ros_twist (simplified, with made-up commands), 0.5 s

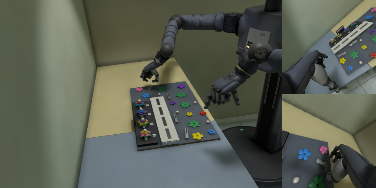R 568 -312 52, 0 0 -100, 67 -74 0, 15, tips 17 26 106, 17 68 108, 6 44 75, -10 40 66, -22 39 60. L 527 238 180, 0 0 -100, -93 36 0, 72, tips 15 12 123, 16 -105 124, 6 -44 75, -10 -40 66, -22 -39 60. Camera 1059 810 667, -31 -82 -49, -91 40 -9

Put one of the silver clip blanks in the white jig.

right_twist: {linear: {x: 0.000, y: 0.000, z: -0.013}, angular: {x: 0.00, y: 0.00, z: 0.00}}
right_gripper: {position: 0.016}
right_thumb: {thumb_x: 0.000, thumb_y: 0.000, thumb_z: 0.000}
right_index: {index_x: 0.000, index_y: 0.000, index_z: 0.000}
right_middle: {middle_x: 0.000, middle_y: 0.000, middle_z: 0.000}
right_ring: {ring_x: 0.000, ring_y: 0.000, ring_z: 0.000}
right_little: {little_x: 0.000, little_y: 0.000, little_z: 0.000}
left_twist: {linear: {x: 0.000, y: 0.000, z: 0.000}, angular: {x: 0.00, y: 0.00, z: 0.00}}
left_gripper: {position: 0.072}
left_thumb: {thumb_x: 0.000, thumb_y: 0.000, thumb_z: 0.000}
left_index: {index_x: 0.000, index_y: 0.000, index_z: 0.000}
left_middle: {middle_x: 0.000, middle_y: 0.000, middle_z: 0.000}
left_ring: {ring_x: 0.000, ring_y: 0.000, ring_z: 0.000}
left_little: {little_x: 0.000, little_y: 0.000, little_z: 0.000}
